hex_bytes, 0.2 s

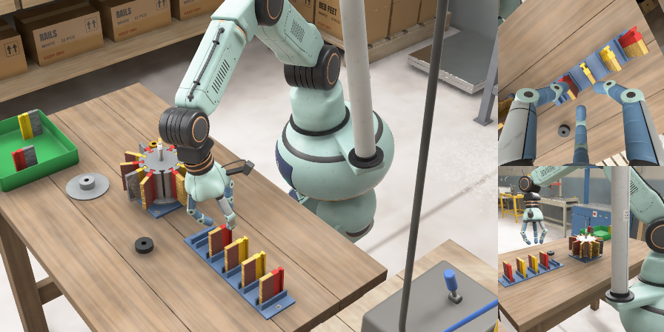R -61 971 1117, 26 96 7, -42 18 -89, 43, tips 0 -30 146, 26 15 147, -25 15 146. Base. Camera 1120, 0 60 80, 100 0 0

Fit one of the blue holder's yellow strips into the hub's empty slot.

89B8769118257D7724B25800800800800800800800800800800800800
